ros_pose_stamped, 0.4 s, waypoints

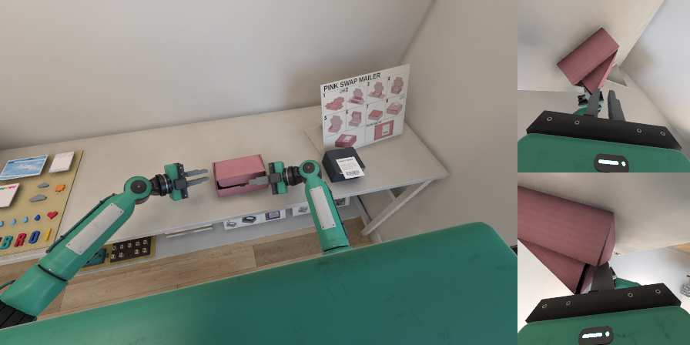R 548 -82 871, 23 91 -33, -88 5 -48, 0. L 582 81 918, 33 -87 -36, 65 -6 76, 16. Base. Head -12 55. Camera 123 -14 1547, 56 -12 -82, -21 -98 0
right_pose: {position: {x: 0.5485, y: -0.0821, z: 0.8707}, orientation: {x: -0.654, y: 0.489, z: 0.221, w: 0.534}}
right_gripper: {position: 0.0000}
left_pose: {position: {x: 0.5815, y: 0.0809, z: 0.9184}, orientation: {x: 0.726, y: 0.389, z: -0.073, w: 0.563}}
left_gripper: {position: 0.0163}
base: {forward: 0.0000, left: 0.0000, turn_left: 0.000}
head: {pan: -0.209, tilt: 0.959}

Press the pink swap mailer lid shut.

right_pose: {position: {x: 0.5474, y: -0.0816, z: 0.8657}, orientation: {x: -0.656, y: 0.492, z: 0.222, w: 0.528}}
left_pose: {position: {x: 0.5901, y: 0.0417, z: 0.9368}, orientation: {x: 0.722, y: 0.513, z: -0.132, w: 0.444}}
base: {forward: -0.0001, left: 0.0000, turn_left: 0.000}
